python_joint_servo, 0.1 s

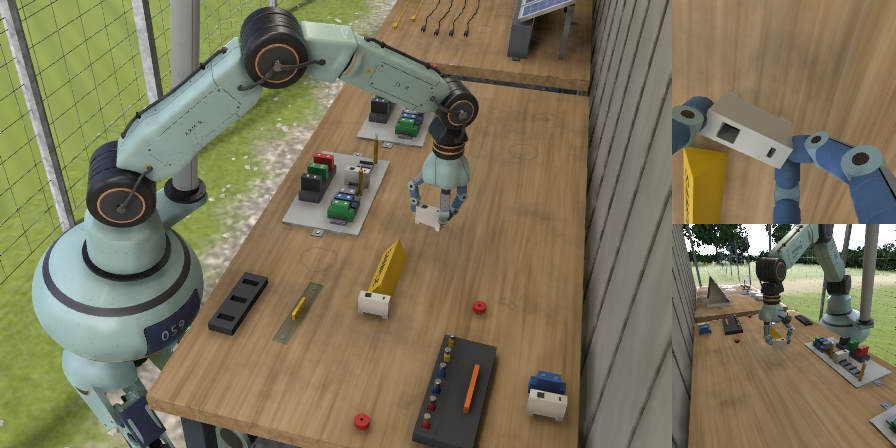R joints -46 36 77 -8 60 50, 398 418 71, 1 0 -100, 100 -1 1, 35, tips 0 -60 146, 5 6 144, -6 6 144. Torso joints 228. Base. Camera 895 -664 935, -46 65 -60, 82 57 0
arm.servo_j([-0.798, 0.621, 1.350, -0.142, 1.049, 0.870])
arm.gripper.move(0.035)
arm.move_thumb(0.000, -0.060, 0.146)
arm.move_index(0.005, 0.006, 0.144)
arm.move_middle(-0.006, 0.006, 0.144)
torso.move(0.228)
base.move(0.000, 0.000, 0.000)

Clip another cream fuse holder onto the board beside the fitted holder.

arm.servo_j([-0.900, 0.604, 1.355, -0.141, 1.081, 0.881])
arm.gripper.move(0.020)
arm.move_thumb(0.000, -0.032, 0.143)
arm.move_index(-0.011, -0.011, 0.129)
arm.move_middle(0.011, -0.012, 0.129)
